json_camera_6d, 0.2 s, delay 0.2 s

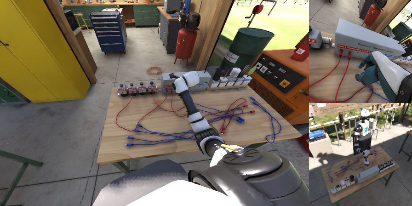R 176 -73 777, -17 66 74, 30 -68 67, 10, tips 15 29 124, 15 64 125, 7 44 74, -10 40 66, -21 39 60. Base. Head -22 48. Camera 635, 0 -66 -75
{"arm": {"position": [0.176, -0.073, 0.777], "rotation": [-0.938, -0.335, 0.086, 0.303, -0.676, 0.672], "gripper": 0.010, "thumb": [0.015, 0.029, 0.124], "index": [0.015, 0.064, 0.125], "middle": [0.007, 0.044, 0.074], "ring": [-0.010, 0.040, 0.066], "little": [-0.021, 0.039, 0.060]}, "base": [0.000, 0.000, 0.000], "head": [-0.383, 0.838]}

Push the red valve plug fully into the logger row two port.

{"arm": {"position": [0.168, -0.075, 0.782], "rotation": [-0.986, 0.165, -0.037, -0.146, -0.717, 0.682], "gripper": 0.009, "thumb": [0.015, 0.030, 0.124], "index": [0.015, 0.064, 0.125], "middle": [0.006, 0.044, 0.074], "ring": [-0.010, 0.040, 0.066], "little": [-0.021, 0.039, 0.059]}, "base": [0.000, 0.000, 0.000], "head": [-0.383, 0.838]}
